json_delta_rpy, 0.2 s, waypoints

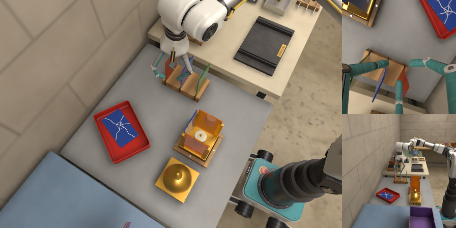R 626 -26 182, 7 0 -100, 99 -13 6, 46, tips 0 -29 200, 26 15 199, -25 15 199. Base. Camera 409 376 872, 19 -35 -92, -88 -48 0

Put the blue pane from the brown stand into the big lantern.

{"arm": {"position": {"x": -17.0, "y": -66.0, "z": 1.7}, "rotation": {"roll": 0.4, "pitch": 3.0, "yaw": 4.0}, "thumb": {"thumb_x": 0.0, "thumb_y": -0.1, "thumb_z": 0.0}, "index": {"index_x": -0.3, "index_y": -0.1, "index_z": -0.1}, "middle": {"middle_x": 0.1, "middle_y": 0.0, "middle_z": 0.0}}, "base": {"forward": 0.0, "left": -0.1, "turn_left": 0.0}}
